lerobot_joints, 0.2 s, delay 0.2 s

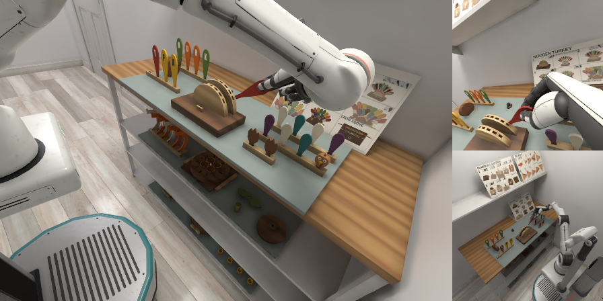R joints 38 48 64 37 98 -79, 714 -180 1060, -7 81 -59, 99 14 8, 1, tips 21 55 177, 29 78 178, 6 76 177, -14 57 94, -31 56 85. Torso joints 514. Base. Camera 219 -557 1297, 54 54 -65, 77 -62 12
{"j1.pos": 37.6, "j2.pos": 48.4, "j3.pos": 64.2, "j4.pos": 36.5, "j5.pos": 98.2, "j6.pos": -78.7, "grip.pos": 0, "thumb_x.pos": 21.4, "thumb_y.pos": 55.0, "thumb_z.pos": 176.8, "index_x.pos": 28.8, "index_y.pos": 77.6, "index_z.pos": 178.2, "middle_x.pos": 6.1, "middle_y.pos": 76.2, "middle_z.pos": 177.0, "ring_x.pos": -14.0, "ring_y.pos": 57.3, "ring_z.pos": 94.0, "little_x.pos": -30.6, "little_y.pos": 55.6, "little_z.pos": 84.9, "t1.pos": 514.0, "forward.pos": 0.0, "left.pos": 0.0, "turn_left.pos": 0.0}

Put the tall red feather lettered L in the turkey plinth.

{"j1.pos": 36.8, "j2.pos": 47.4, "j3.pos": 68.0, "j4.pos": 37.8, "j5.pos": 96.8, "j6.pos": -80.5, "grip.pos": 0, "thumb_x.pos": 21.4, "thumb_y.pos": 69.0, "thumb_z.pos": 172.1, "index_x.pos": 28.9, "index_y.pos": 68.3, "index_z.pos": 174.9, "middle_x.pos": 6.1, "middle_y.pos": 69.6, "middle_z.pos": 174.7, "ring_x.pos": -14.1, "ring_y.pos": 57.3, "ring_z.pos": 94.2, "little_x.pos": -30.4, "little_y.pos": 55.7, "little_z.pos": 85.0, "t1.pos": 514.0, "forward.pos": 0.0, "left.pos": 0.0, "turn_left.pos": 0.0}
